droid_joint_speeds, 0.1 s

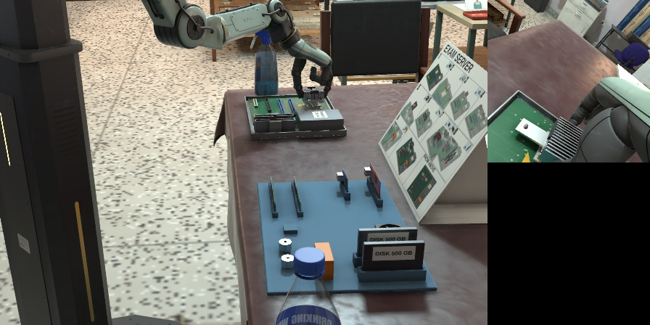R joints -6 25 67 -29 -66 53, 731 -12 833, 2 -1 -100, 76 -65 2, 33, tips 19 20 149, 19 88 150, 8 55 76, -13 51 67. Torso joints 731. Base. Camera -670 -1157 1398, 64 66 -40, 71 -70 -2

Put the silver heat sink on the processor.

[-0.01, -0.01, -0.05, -0.03, 0.07, 0.05, 0.85, 0.000, 0.000, 0.000, 0.000, 0.000, 0.000, 0.000, 0.000, 0.000, 0.000, 0.000, 0.000, 0.000, 0.000, 0.000, 0.00]
